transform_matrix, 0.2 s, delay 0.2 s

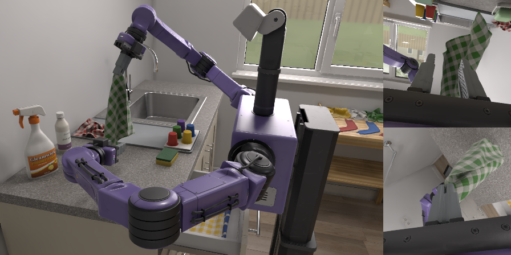R 543 -56 1291, 29 49 -82, -41 -71 -57, 2. L 502 87 1083, -2 -97 -22, 100 -2 0, 40. Base. Camera 93 903 1555, 18 -90 -41, -98 -21 4
right matrix: 0.864 -0.414 0.286 0.543 -0.503 -0.712 0.489 -0.056 0.001 -0.566 -0.824 1.291; gripper: 0.002
left matrix: 0.002 1.000 -0.020 0.502 0.224 -0.020 -0.974 0.087 -0.975 -0.003 -0.224 1.083; gripper: 0.040
base: 0.000 0.000 0.000

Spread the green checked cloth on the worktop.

right matrix: 0.744 -0.550 0.379 0.542 -0.668 -0.614 0.421 -0.056 0.001 -0.566 -0.824 1.291; gripper: 0.003
left matrix: 0.002 1.000 -0.019 0.502 0.226 -0.019 -0.974 0.087 -0.974 -0.002 -0.226 1.083
